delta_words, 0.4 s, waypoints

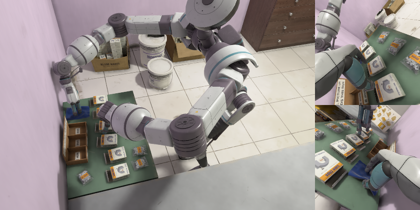R -437 1206 1043, 1 100 1, 34 0 -94, 31, tips 22 32 153, 30 83 155, 6 83 154. L -252 1152 891, -26 96 -5, 19 0 -98, 52, tips 21 -8 153, 21 -107 155, 9 -54 93. Base. Camera 2036, 2 74 67, 100 -3 0

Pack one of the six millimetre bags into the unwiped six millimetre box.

R right 22 up 34 near 13 cw 1 tipleft 1 open 8t500495500i500505500m500505500 L right 52 near 3 tipaway 1 ccw 2 tipright 5 close 6t500495497i500503499m500500500 B500500500
